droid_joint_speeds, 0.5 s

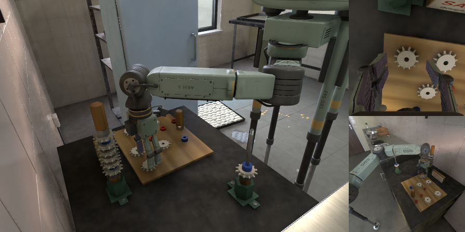R joints -27 103 90 79 77 92 133, 801 -133 61, 0 0 -100, -9 -100 0, 70. Torso joints 585. Base. Camera 1101 343 525, -57 -64 -51, -73 69 -5

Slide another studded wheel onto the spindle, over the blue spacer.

[0.00, -0.02, 0.02, 0.01, 0.02, -0.02, -0.01, 0.42, 0.000, 0.000, 0.000, 0.000]
